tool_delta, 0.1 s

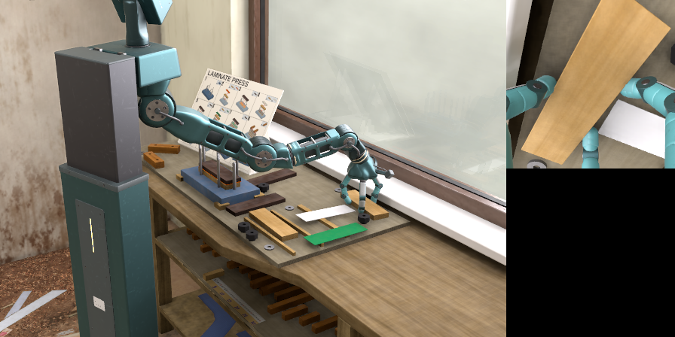R 338 895 1943, 0 100 0, -91 0 -42, 70, tips 0 -48 152, 36 21 152, -35 20 152. Base. Camera 926, 0 37 93, 100 0 0

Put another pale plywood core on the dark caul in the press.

R500500500500500500483t500513498i490492498m508492498 B500500500
